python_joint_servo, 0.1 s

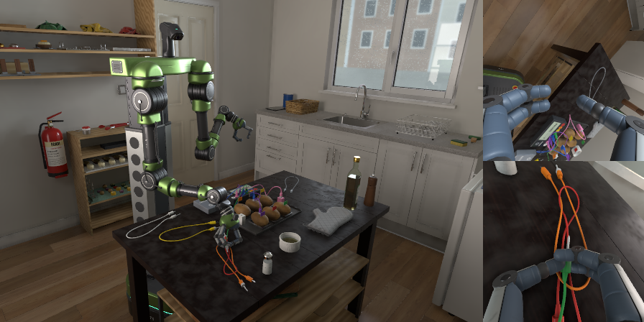R joints 0 -7 100 -11 -51 119, 531 -331 768, 28 -70 -66, -71 -61 35, 0, tips 0 -6 126, 12 -3 126, -12 13 131. L joints 94 0 132 65 -102 136, 215 562 985, 41 2 -91, 88 25 40, 35, tips 0 26 129, 12 -25 130, -12 -25 130. Torso joints 593. Base. Camera 1040 -1378 1549, -38 87 -32, 91 41 2
right.servo_j([-0.008, -0.114, 1.741, -0.195, -0.892, 2.084])
right.gripper.move(0.000)
right.move_thumb(0.000, -0.006, 0.126)
right.move_index(0.012, -0.003, 0.126)
right.move_middle(-0.012, 0.013, 0.131)
left.servo_j([1.633, 0.001, 2.299, 1.138, -1.773, 2.381])
left.gripper.move(0.035)
left.move_thumb(0.000, 0.026, 0.129)
left.move_index(0.012, -0.025, 0.130)
left.move_middle(-0.012, -0.025, 0.130)
torso.move(0.593)
base.move(0.000, 0.000, 0.000)

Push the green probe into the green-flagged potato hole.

right.servo_j([-0.006, -0.118, 1.798, -0.185, -0.942, 2.070])
right.move_thumb(0.000, 0.010, 0.112)
right.move_index(0.012, -0.012, 0.120)
right.move_middle(-0.012, -0.006, 0.120)
left.move_thumb(0.000, 0.026, 0.130)
left.move_middle(-0.012, -0.026, 0.130)
